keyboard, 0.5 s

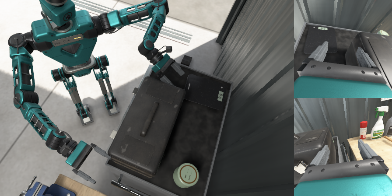R -140 812 112, 87 11 -49, -49 -1 -87, 91. L 177 817 526, 72 43 -54, -56 -10 -82, 91. Camera 964, 4 89 46, 100 -4 0

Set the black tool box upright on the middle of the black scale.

R> d3 r46 w3 z3 L> a3 r45 s4 z3
